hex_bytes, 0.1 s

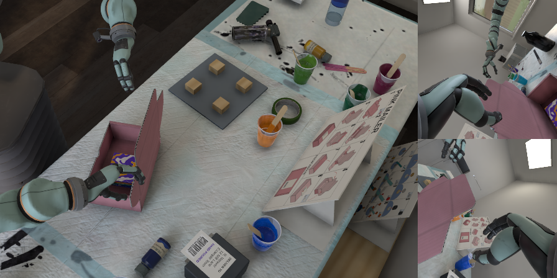R -129 818 433, 56 82 11, 62 -51 60, 36, tips 13 15 105, 18 63 105, 3 63 105. L -163 823 731, 28 80 -53, 0 55 84, 36, tips 13 -15 104, 17 -63 105, 4 -63 105. Base. Camera 1089, 4 82 57, 100 -5 0

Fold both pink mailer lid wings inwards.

8117F680C77E7E67448DB8008008008008008008008008007D683280886E7D28BC8EA800800800800800800800800800800800800
